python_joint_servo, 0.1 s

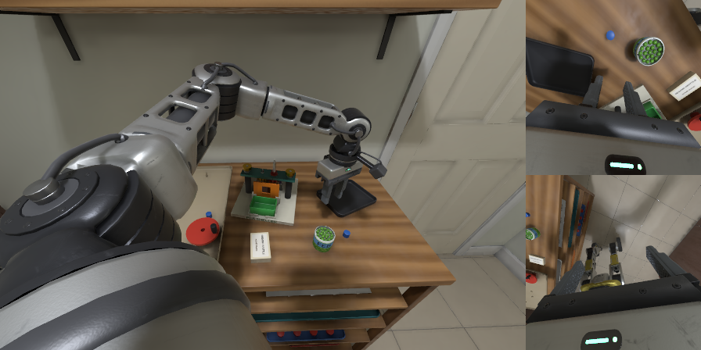R joints 138 45 -107 108 -53 97 -120, 361 -181 366, 0 0 -100, 0 -100 0, 110. L joints 101 49 -113 89 -83 75 -61, 490 282 113, 0 0 -100, -99 15 0, 38. Torso joints 448. Base. Head 53 37. Camera 92 70 495, 48 64 -60, 80 -60 0
right.servo_j([2.410, 0.782, -1.873, 1.876, -0.928, 1.700, -2.096])
right.gripper.move(0.110)
left.servo_j([1.757, 0.861, -1.976, 1.555, -1.444, 1.310, -1.069])
left.gripper.move(0.038)
torso.move(0.448)
base.move(0.000, 0.000, 0.000)
head.move(0.930, 0.647)

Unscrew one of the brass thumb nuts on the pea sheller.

right.servo_j([2.414, 0.779, -1.871, 1.870, -0.924, 1.706, -2.097])
left.servo_j([1.840, 0.964, -1.999, 1.561, -1.415, 1.366, -1.497])
torso.move(0.445)
head.move(0.928, 0.647)
